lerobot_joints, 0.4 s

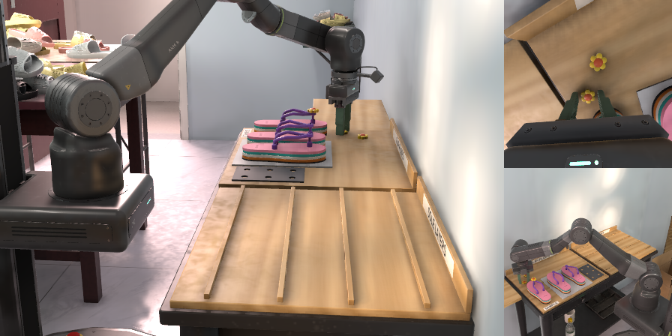R joints -44 63 45 0 72 64, 603 433 26, 0 0 -100, -34 -94 0, 36. Torso joints 333. Base. Camera 531 -1320 459, -9 95 -30, 100 9 -1
{"j1.pos": -43.9, "j2.pos": 63.4, "j3.pos": 44.7, "j4.pos": 0.2, "j5.pos": 71.8, "j6.pos": 63.8, "grip.pos": 33, "t1.pos": 333.3, "forward.pos": 0.0, "left.pos": 0.0, "turn_left.pos": 0.0}

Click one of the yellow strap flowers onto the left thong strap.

{"j1.pos": -43.9, "j2.pos": 63.5, "j3.pos": 44.7, "j4.pos": 0.2, "j5.pos": 71.7, "j6.pos": 63.8, "grip.pos": 0, "t1.pos": 333.3, "forward.pos": 0.0, "left.pos": -0.1, "turn_left.pos": 0.0}
